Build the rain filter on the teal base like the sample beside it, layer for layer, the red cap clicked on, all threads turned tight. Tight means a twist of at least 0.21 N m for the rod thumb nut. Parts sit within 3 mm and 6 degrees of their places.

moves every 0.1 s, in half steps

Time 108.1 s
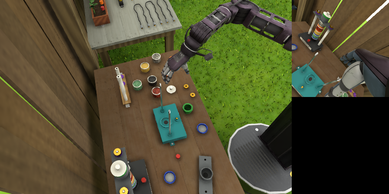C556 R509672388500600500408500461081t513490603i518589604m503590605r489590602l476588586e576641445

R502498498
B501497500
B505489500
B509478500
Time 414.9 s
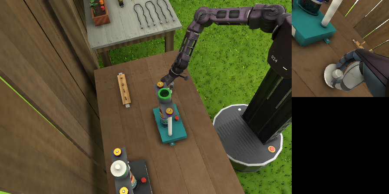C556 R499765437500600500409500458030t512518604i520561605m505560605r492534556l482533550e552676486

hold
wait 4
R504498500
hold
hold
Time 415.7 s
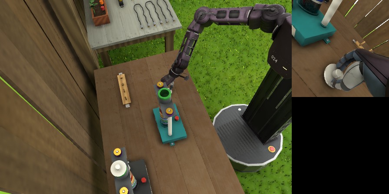C556 R500765437500600500409500458030t512518604i520561605m505560605r492534556l482533550e552676486

R502500500t500502500i500497500m500498500
Rt500505500i500495500m500495500
Ri500495500
Rt500504500i500494500m500495500
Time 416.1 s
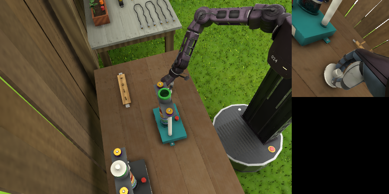C556 R500765437500600500409500458022t513521604i520557605m505556605r492534556l482533550e553676486

Rt500504500i500494500m500495500
Ri500494500m500495500
Rt500503500i500494500m500495500
Rm500495500
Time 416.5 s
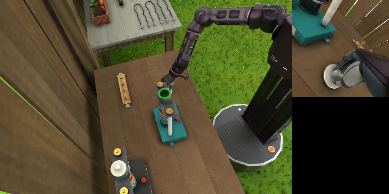C556 R500765437500600500409500458013t513524605i520550606m505550605r492534556l482533550e553676486

Rt500499500i500500499m500495500
Rt500504499i499497499m500499499
Rt501509497i499495498m500498498r500500498l501500499
Rt501511497l501500498
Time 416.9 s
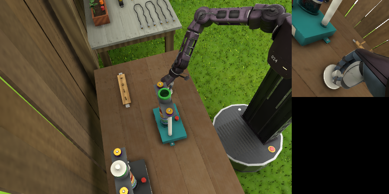C556 R500765437500600500409500458012t512525604i520549605m506549605r492534555l482533550e553676486

Rr500500497
R502486498i499495498l501500498
R500470498t501508498r500500498l500500498e496474504
R494444492m499497498r500500498l500500498
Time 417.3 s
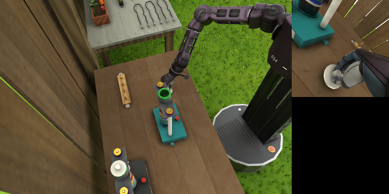C556 R499761437500600500409500458012t512525604i520549605m506550605r492534552l482533547e552674487

R488420486500498498500
R484404480t502508498m500497499r500500498l500500498
R478398476502496500500
R476396472t502509498i499494498r500500498l500501498e498450504
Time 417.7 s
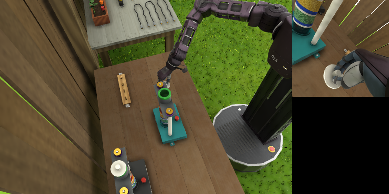C556 R495741433500600500410500457012t512525604i520549605m506549605r492534550l482533545e551662488

R474396472500496500500r500501498
R476398472500496500500t502510498m499497499
R474396470500496500500l500501499
R476396468i498493498m500496498r500501499
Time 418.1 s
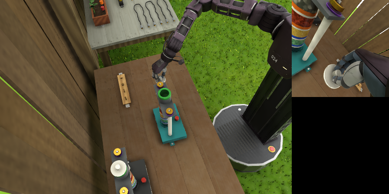C556 R489719427500600500411500454011t512525604i521549605m505549605r492535548l482535544e550652487

R476400468t502510497l500501499e494456482
R480400464e492456476
R484400458500498500500r499501499e492458472
R494404450e492458468
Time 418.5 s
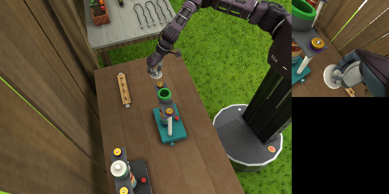C556 R485698419500600500411500453011t513525604i520549606m506549605r491536547l482535543e548643482

R501408442500498500500e492460464
R511416432500498500500e492460458
R519426422500496502500e492462452
R525442412e489466442
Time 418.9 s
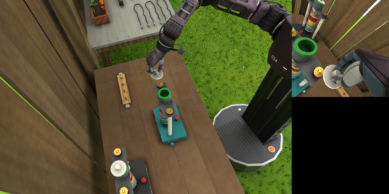C556 R487681404500600500413500452011t513525604i520549606m506549604r491536547l482535543e546635473

R531458406500496500500e489472436
R531476406t501511497i498492497m499498499e489478434
R531490410500498500500
R525506432
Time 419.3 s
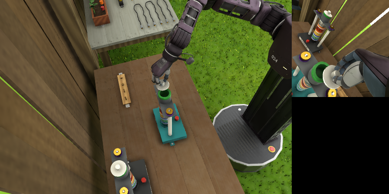C556 R493677385500600500413500450011t512525604i520549606m505549604r491536547l482535543e544630459

R518518458t502511497m500498500
R508516480
hold
Rt502512497m500497499
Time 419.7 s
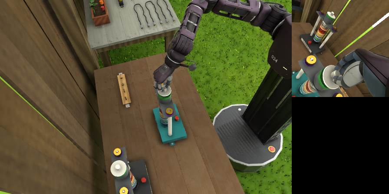C556 R494680381500600500413500450011t512525604i520549606m505549605r491536547l482535543e543631454

hold
hold
R502504500494500502500
R500510502484500506500
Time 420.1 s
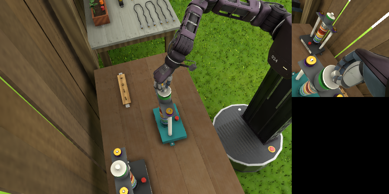C556 R494681381499600497413498450011t512526604i520549606m505549605r491536547l482535543e543631455

R500512502484500506500
R500508502
R502508498
R504512496
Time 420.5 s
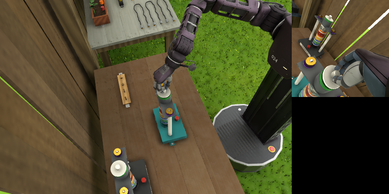C556 R494683381497600491413493450011t513526604i520549606m505548605r491536547l482535543e543633458

R504514498
R502510500
hold
Ri498490496m500498499
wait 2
R502496500
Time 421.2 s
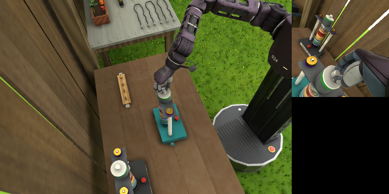C556 R494684381497600491414493450010t513526604i520549605m505549605r491536547l482535543e543634458

R502488500
R502482500
R502480498
R502484498
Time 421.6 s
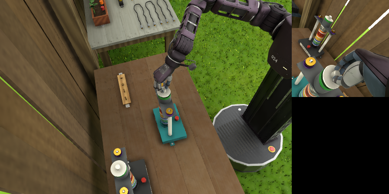C556 R494681382497600491413493450011t512526604i520549605m505549605r491536547l482535543e543633459

R502490498
hold
hold
hold
R504500500
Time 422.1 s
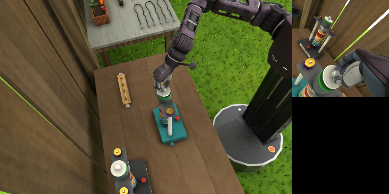C556 R493680381497600491413493450011t512526604i520549605m505549605r491536547l482535543e543633458

R506506500
R506510498e502498502
R504510498
R504508498
